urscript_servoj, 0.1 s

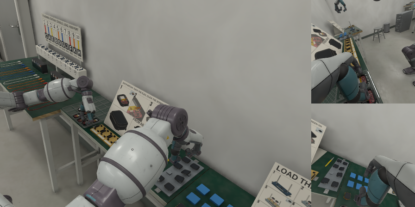R joints 123 73 -68 94 78 -75 21, 787 -515 279, -1 1 -100, 100 0 -1, 22, tips 24 29 133, 25 87 135, 8 55 93. L joints 73 47 -29 99 95 -94 -39, 658 251 16, -26 -4 -97, -18 98 1, 16, tips 24 -32 134, 26 -82 135, 9 -54 83. Torso joints 291. Base. Camera 302 -979 868, 51 71 -49, 83 -55 8
servoj([2.1454, 1.2656, -1.1833, 1.6434, 1.3608, -1.3103, 0.3696]) # right
rq_move(208) # right
set_thumb([0.024, 0.029, 0.133]) # right
set_index([0.025, 0.087, 0.135]) # right
set_middle([0.008, 0.055, 0.093]) # right
servoj([1.2726, 0.8149, -0.5010, 1.7340, 1.6512, -1.6402, -0.6738]) # left
rq_move(222) # left
set_thumb([0.024, -0.032, 0.134]) # left
set_index([0.026, -0.082, 0.135]) # left
set_middle([0.009, -0.054, 0.083]) # left
set_torso([0.291])
set_base([0.000, 0.000, 0.0000])

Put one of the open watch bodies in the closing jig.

set_middle([0.008, 0.054, 0.093]) # right
servoj([1.2875, 0.8156, -0.4984, 1.7197, 1.6588, -1.6536, -0.6778]) # left
rq_move(254) # left
set_thumb([0.024, -0.035, 0.132]) # left
set_index([0.027, -0.078, 0.134]) # left
set_middle([0.009, -0.054, 0.080]) # left
set_base([0.000, 0.000, 0.0002])
